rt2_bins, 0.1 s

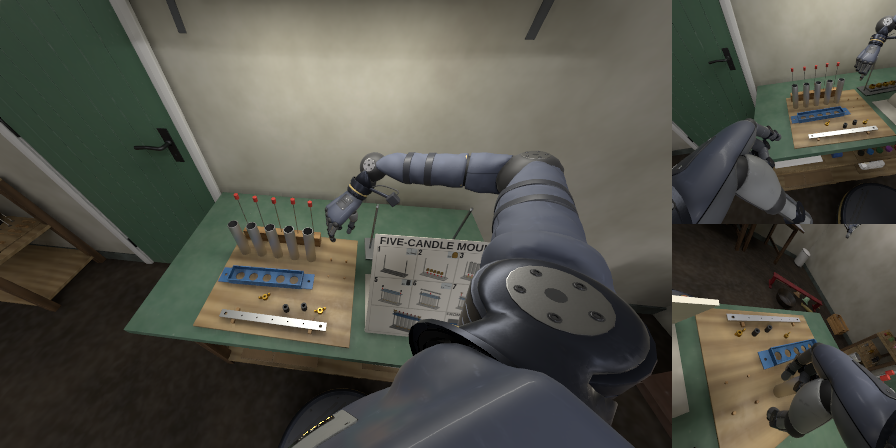R 468 -311 170, 5 -1 -100, 2 100 -1, 25, tips 15 19 124, 15 75 125, 7 44 74, -10 40 66, -21 39 60. L 401 341 332, -25 -43 -87, -87 50 0, 72, tips 15 12 123, 16 -105 124, 6 -43 74, -10 -40 66, -22 -39 60. Base. Head -35 47. Camera 116 -46 689, 56 -39 -73, -57 -82 0

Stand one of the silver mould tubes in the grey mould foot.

0 141 140 130 128 130 127 187 128 128 128 128 128 128 128 128 128 128 128 128 128 128 128 128 128 128 128 128 128 65 128 128 128 128 128 128 128 128 128 128 128 128 128 128 128 128 128 128 128 128
